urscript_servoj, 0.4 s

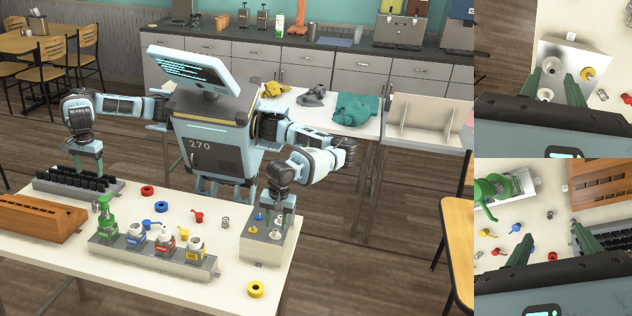R joints 137 48 -97 89 105 -100 41, 531 -303 252, 0 0 -100, 1 -100 0, 75. L joints 122 66 -92 106 -85 94 -141, 471 372 148, 0 0 -100, -1 -100 0, 42. Torso joints 426. Base. Camera 1616 575 1049, -83 -25 -49, -30 95 3
servoj([2.3938, 0.8419, -1.6976, 1.5595, 1.8286, -1.7387, 0.7123]) # right
rq_move(82) # right
servoj([2.1354, 1.1585, -1.6030, 1.8505, -1.4883, 1.6474, -2.4555]) # left
rq_move(158) # left
set_torso([0.426])
set_base([0.000, 0.000, 0.0000])

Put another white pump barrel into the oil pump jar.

servoj([2.3935, 0.8409, -1.6977, 1.5584, 1.8290, -1.7389, 0.7127]) # right
servoj([2.1020, 1.1642, -1.6123, 1.8572, -1.5125, 1.6128, -2.4564]) # left
set_base([0.000, 0.000, 0.0003])
